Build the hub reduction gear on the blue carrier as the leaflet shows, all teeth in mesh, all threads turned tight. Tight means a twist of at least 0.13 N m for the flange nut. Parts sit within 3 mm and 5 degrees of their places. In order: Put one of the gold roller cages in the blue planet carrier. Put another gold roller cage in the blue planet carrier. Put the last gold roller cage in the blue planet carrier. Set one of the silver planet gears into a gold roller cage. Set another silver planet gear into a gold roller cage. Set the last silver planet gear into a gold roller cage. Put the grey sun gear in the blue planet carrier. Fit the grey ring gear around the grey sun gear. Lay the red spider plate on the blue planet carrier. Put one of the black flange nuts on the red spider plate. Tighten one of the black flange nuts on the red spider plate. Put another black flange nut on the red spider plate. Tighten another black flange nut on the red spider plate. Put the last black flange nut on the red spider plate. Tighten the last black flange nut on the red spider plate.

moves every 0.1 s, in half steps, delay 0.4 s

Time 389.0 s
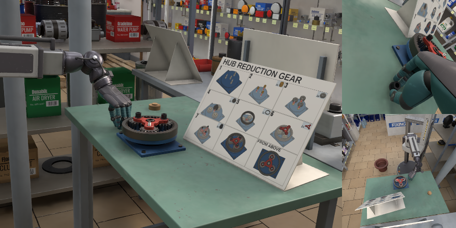C518 R461619586500600501588500453015t515532622i521563623m504560623r488561619l472566608e413567585

Rt501514495i499495498m500498498
Rt501515495i499492498m500496499r500499500l500498500
Rt501512496i500491498m500495498
hold
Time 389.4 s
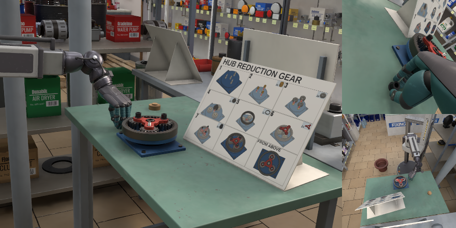C518 R461619586500600501588500453013t515532622i521563623m504557623r487556620l472559608e413566585

Ri500489497
hold
Rt502512496m501495499
hold
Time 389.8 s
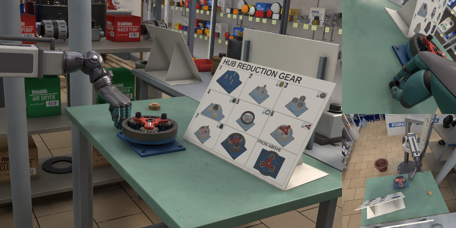C518 R461619586500600501588500453008t515537621i521564623m504557622r487555620l472557608e413566585

R501496498t502513495i499490498
R501492498
R499482498
R499472498
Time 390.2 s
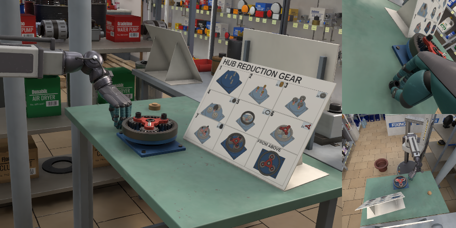C518 R461619586500600501588500453008t515536621i522563623m504556622r488555619l472557607e413566585

R503454495
R506438492
R509424483
R518418470
